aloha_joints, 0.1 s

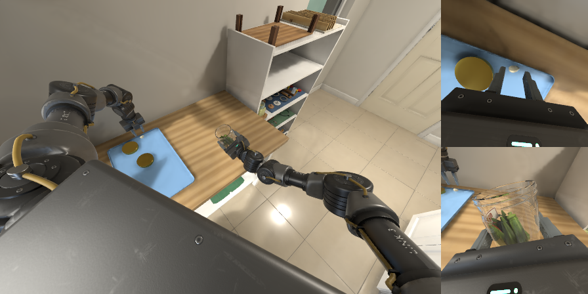R joints 60 -2 -113 68 24 -16 -130, 572 219 142, 52 83 -22, 83 -42 36, 82. L joints 72 63 -113 46 -50 10 -27, 447 745 55, 5 16 -98, 95 -32 0, 38. Torso joints 885. Base. Head 26 53. Camera 117 33 722, 54 26 -80, 43 -90 0
[1.264, 1.093, -1.970, 0.802, -0.881, 0.180, -0.463, 0.35, 1.042, -0.032, -1.972, 1.195, 0.413, -0.282, -2.266, 0.74, 0.885, 0.000, 0.000, 0.000, 0.449, 0.934]

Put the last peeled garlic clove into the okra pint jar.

[1.235, 1.078, -1.968, 0.776, -0.859, 0.193, -0.460, 0.35, 1.043, -0.032, -1.972, 1.198, 0.414, -0.284, -2.266, 0.64, 0.885, 0.000, 0.000, 0.000, 0.448, 0.933]
